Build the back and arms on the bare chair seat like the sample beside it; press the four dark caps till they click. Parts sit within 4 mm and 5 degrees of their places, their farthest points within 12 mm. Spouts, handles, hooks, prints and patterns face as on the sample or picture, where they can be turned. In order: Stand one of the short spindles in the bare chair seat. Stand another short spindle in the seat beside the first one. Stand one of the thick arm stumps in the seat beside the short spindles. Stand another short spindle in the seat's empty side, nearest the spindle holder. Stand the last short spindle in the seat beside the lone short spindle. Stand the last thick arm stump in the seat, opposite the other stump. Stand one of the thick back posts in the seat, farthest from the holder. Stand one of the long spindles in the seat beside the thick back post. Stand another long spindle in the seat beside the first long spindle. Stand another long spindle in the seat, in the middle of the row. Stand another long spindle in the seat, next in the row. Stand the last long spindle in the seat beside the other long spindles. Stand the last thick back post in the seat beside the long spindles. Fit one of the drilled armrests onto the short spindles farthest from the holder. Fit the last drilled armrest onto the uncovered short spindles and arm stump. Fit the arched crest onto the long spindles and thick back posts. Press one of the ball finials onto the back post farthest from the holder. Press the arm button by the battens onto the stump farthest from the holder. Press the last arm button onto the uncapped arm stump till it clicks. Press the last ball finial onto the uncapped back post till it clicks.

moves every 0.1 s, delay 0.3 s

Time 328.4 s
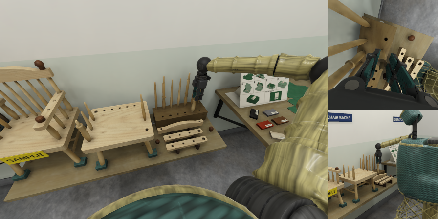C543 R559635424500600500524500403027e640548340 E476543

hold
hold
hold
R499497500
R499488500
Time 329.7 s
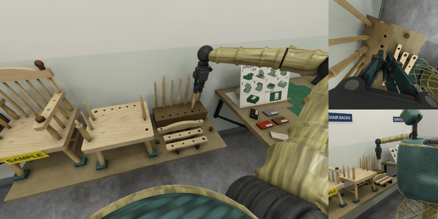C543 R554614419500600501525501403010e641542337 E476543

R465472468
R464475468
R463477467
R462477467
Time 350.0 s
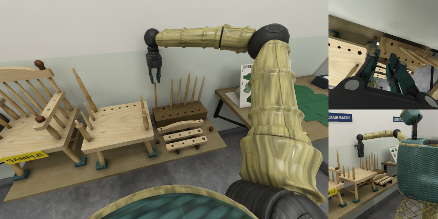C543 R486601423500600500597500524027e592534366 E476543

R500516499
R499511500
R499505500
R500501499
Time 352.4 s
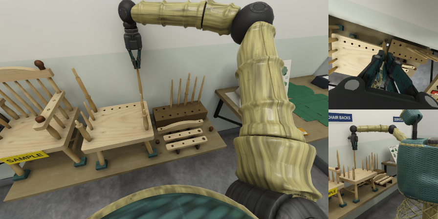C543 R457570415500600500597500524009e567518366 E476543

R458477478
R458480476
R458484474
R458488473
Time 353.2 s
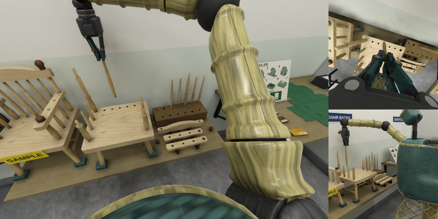C543 R420554394500600499597500524009e535508360 E476543

R482525489
R493520495
R499512498
R501507499
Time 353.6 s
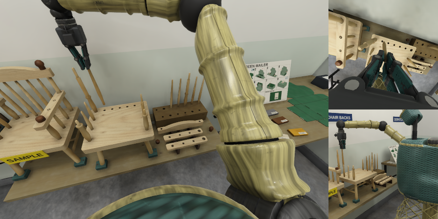C543 R407563385500600500597500524009e525510360 E476543

R500503500
hold
hold
hold
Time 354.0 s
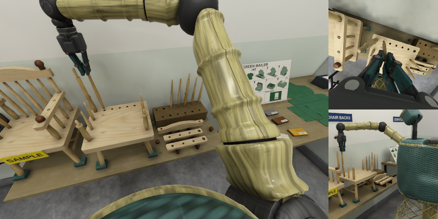C543 R407567385500600499597500524009e525512361 E476543

hold
hold
hold
R501500500
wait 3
R499503500
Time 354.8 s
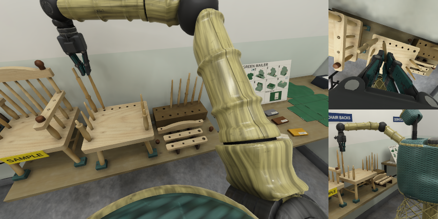C543 R407567385500600499597500524009e526512361 E476543

R498507500
R498509500
R499509500
R500510500
R500513500
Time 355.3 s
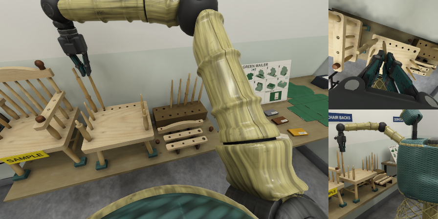C543 R407569385500600499597500524009e525513361 E476543

R500516500
R500522500
R500527501
R500528501
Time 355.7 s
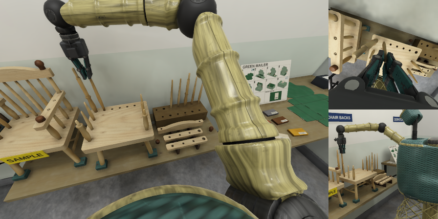C543 R407573385500600500597500524009e525514363 E476543

R499521500
R499519500
hold
hold
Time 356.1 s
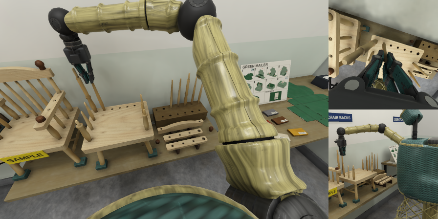C543 R407578385499600501597501524009e526516364 E476543

R499509501
R499502501498500499518
R499501500
R500500499
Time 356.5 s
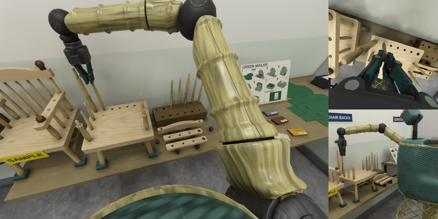C543 R407578385499600501597501524009e525516364 E476543

hold
R499497500
R499489500
R500477500e499488493
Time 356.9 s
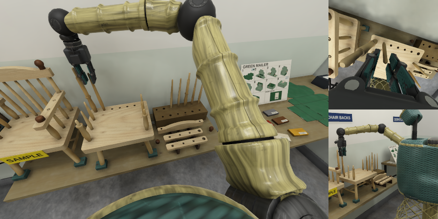C543 R407578385500600500597500524027e526516363 E476543

R503465500
R507458502
R519461508
R532469514
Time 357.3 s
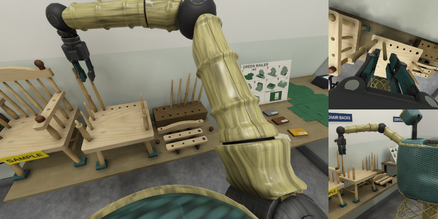C543 R407571385500600500597500524027e526512361 E476543

R542478518
R547487520
R549496520
R549502520
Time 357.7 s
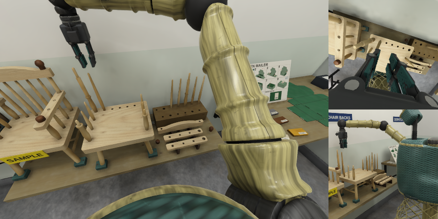C543 R417555389499600500597501524027e537507360 E476543

R549506520
R548509520
R548511520e540507501
R547513519
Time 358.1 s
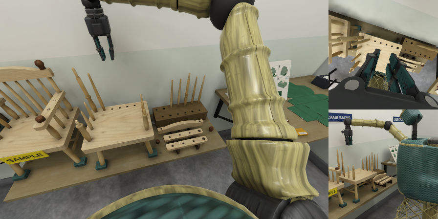C543 R439554399499600500597501524027e556510362 E476543

R547515519
R547518519
R546518519
R545519519
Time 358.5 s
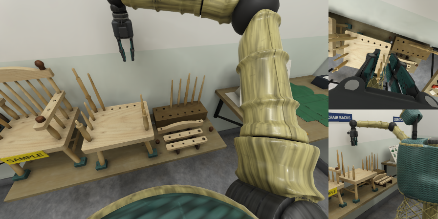C543 R460560408499600500597501524027e574514362 E476543

R544520518500500499500
R544522518
R544523518
R544524518
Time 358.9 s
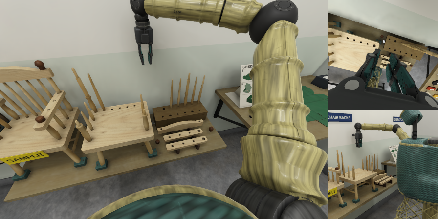C543 R481568416499600500597501524027e590521361 E476543

R542526517
R539530516
R533534513
R526535511
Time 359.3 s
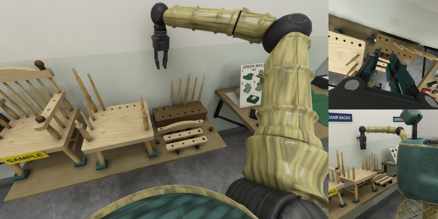C543 R501579425499600500597501524027e604529359 E476543

R515530506
R505522502
R500513499
R499506499
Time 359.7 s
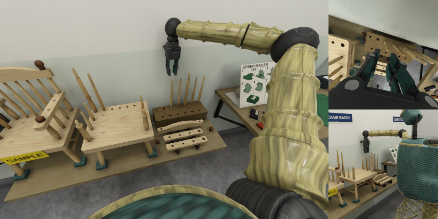C543 R514594430500600500597500524027e611537358 E476543

R500502499
hold
R499500500
hold
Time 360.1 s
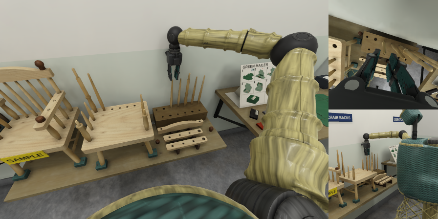C543 R515599431500600500597500524027e612538358 E476543

hold
hold
R499508499
R498517499
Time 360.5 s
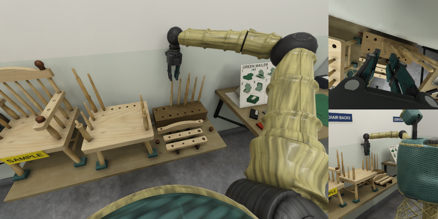C543 R515599431500600500597500524027e612538358 E476543

R499521500
R500520500
R500516499
R499512499
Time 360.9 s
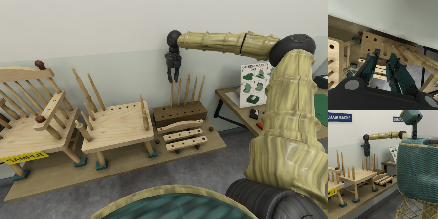C543 R515606431500600500597500524027e612540359 E476543

R499506499
hold
R500499500
R499499500500499500473
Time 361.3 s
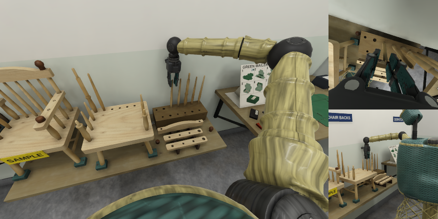C543 R515611431500600500597500524027e612542360 E476543

hold
R500500499500500500500
R500499499
R500498499
R499489500
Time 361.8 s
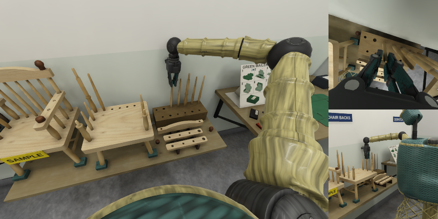C543 R515611431500600500597500525009e612542360 E476543

R499477500
R496464498
R492457496
R482456492
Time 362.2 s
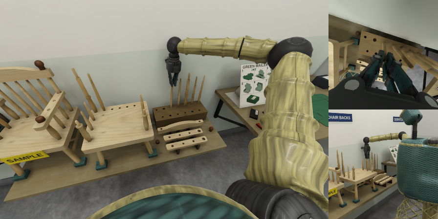C543 R515608431500600500597500524009e612540359 E476543

R472459487
R464463484
R461467482
R459470481
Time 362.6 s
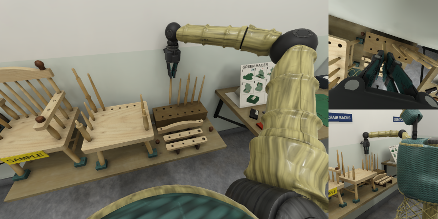C543 R509590428500600500597500524009e607532359 E476543

R458471481
R457473481
R457474481
R456475481
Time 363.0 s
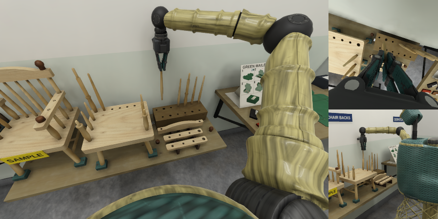C543 R492576420500600500597500525009e595523360 E476543

R455477481
R454479480
R455480479
R454481479
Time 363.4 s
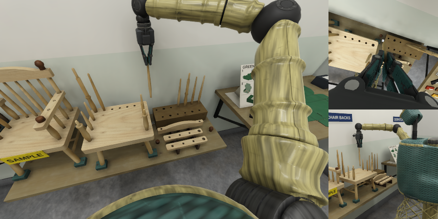C543 R473564412500600500597500524009e580515362 E476543

R453484479
R452488479
R452492479
R452499478
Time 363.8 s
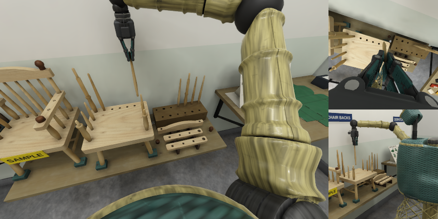C543 R452556403500600500597500525009e563509361 E476543

R453506479
R458517481
R466525485
R480525491
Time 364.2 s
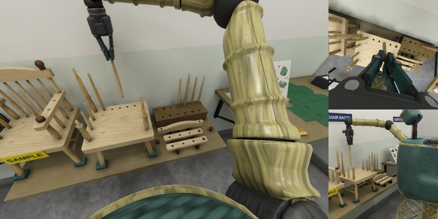C543 R431554393500600500597500525009e544507360 E476543

R492521496
R499514498
R500508499
hold
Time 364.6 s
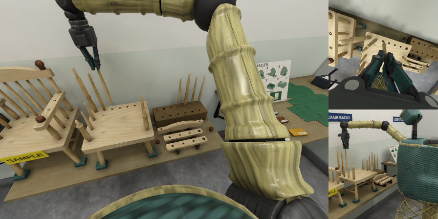C543 R419564388500600500597500525009e536510362 E476543

hold
hold
R499504501
R498508502
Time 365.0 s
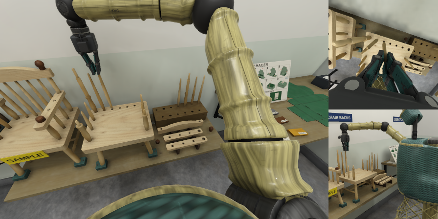C543 R418567387500600500597500525009e537511362 E476543

R499509501
R500509500
R501510499
R501512499
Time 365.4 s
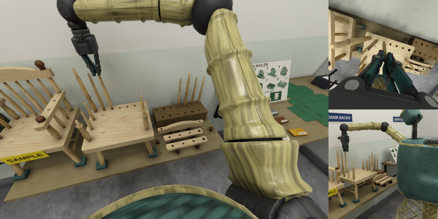C543 R418570388500600500597500525009e536512363 E476543

R501516500
R501523500
R501528501
R501528501
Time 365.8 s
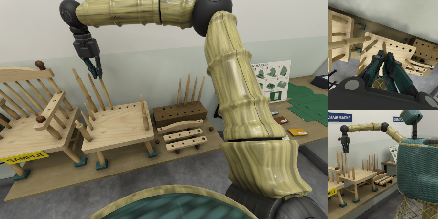C543 R418573388499600501597500525009e537514364 E476543

R501521501
R500519500
hold
hold
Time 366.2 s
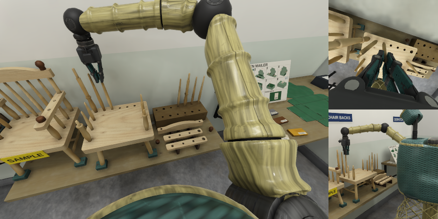C543 R418578388499600502597501524009e537515366 E476543

R500509501
R500502501498500499518
R500500501
hold
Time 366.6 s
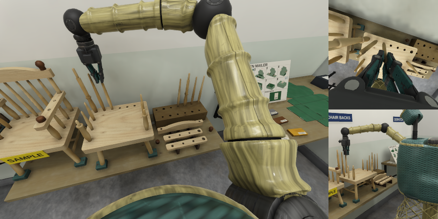C543 R418578388499600501597501524009e537515365 E476543

hold
R500498500
R500489500
R500477500
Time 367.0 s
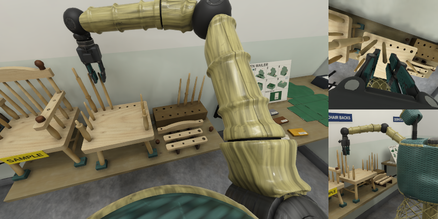C543 R419578388500600500597500524027e537515365 E476543

R503465501
R508458503
R521461509
R535469515
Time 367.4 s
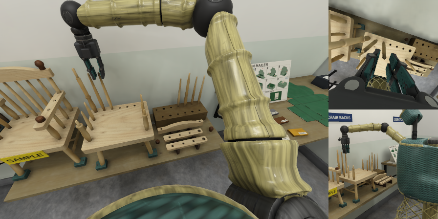C543 R419569388500600500597500524027e538512363 E476543

R544480518
R548489520e539497498
R548497520e540501499
R549501520
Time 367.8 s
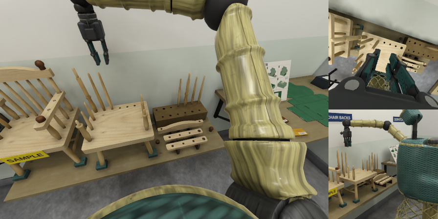C543 R433555394499600500597501525027e549508362 E476543

R550506521
R550509521
R548511519
R547513519
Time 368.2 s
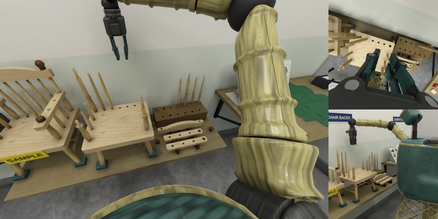C543 R455555403499600500597501525027e568511361 E476543

R547515519
R547516520
R547518520
R546519519
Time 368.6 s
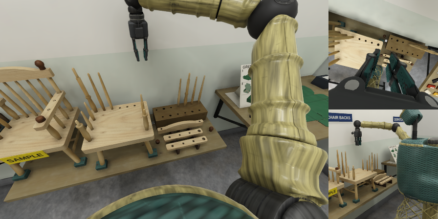C543 R476561412499600500597501524027e585517361 E476543

R545520518
R545521518
R545523518
R544524518
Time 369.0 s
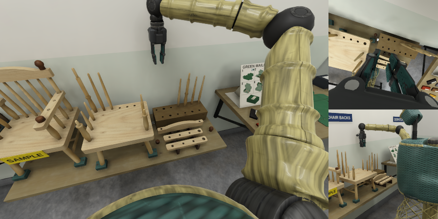C543 R497569421499600500597501524027e600524358 E476543

R543526518
R540529516500501499500
R534533514
R527535511
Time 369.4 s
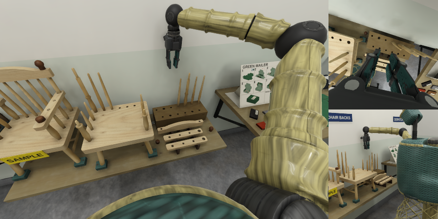C543 R517580429499600500597501524027e613532356 E476543

R516531506
R506522502
R501513500
R499507500
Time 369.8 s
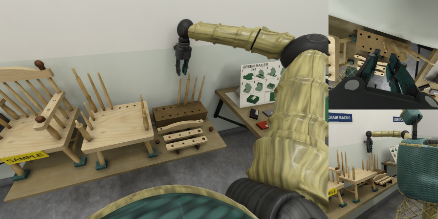C543 R529595434500600500597500524027e619540354 E476543

R499503500
hold
hold
hold
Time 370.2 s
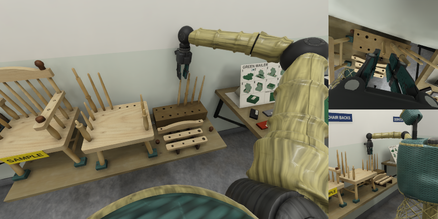C543 R530599435500600500597500524027e620541354 E476543

hold
hold
R499499499
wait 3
R499508499500499500500
R498517498
R498521499
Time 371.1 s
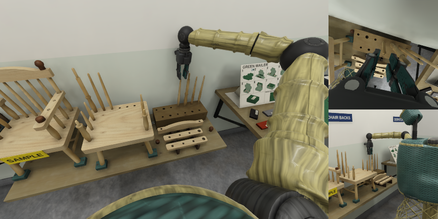C543 R530599435500600500597500524027e620541354 E476543

R499521499
R500518499
R500513499
hold
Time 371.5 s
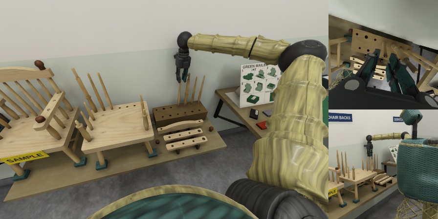C543 R529608434500600500597500524027e620544355 E476543

R500501500
R500499500500500500473
hold
hold
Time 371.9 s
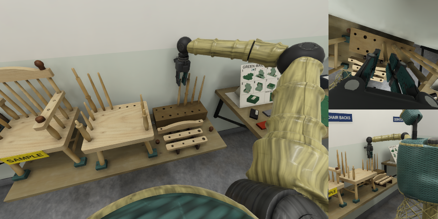C543 R529611434500600500597500524027e620545355 E476543

R499500499
R499498499
R499488499
R499476499
